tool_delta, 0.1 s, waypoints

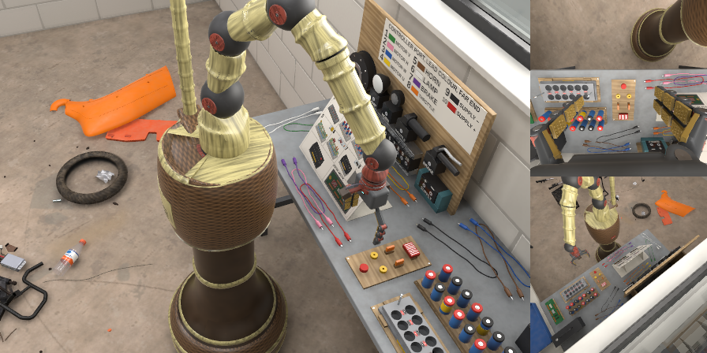R 290 1172 939, -1 100 1, -40 -1 92, 132. Base. Camera 1483, 1 72 69, 100 -1 0

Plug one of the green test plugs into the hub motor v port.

R451569497492501473453 B501499500
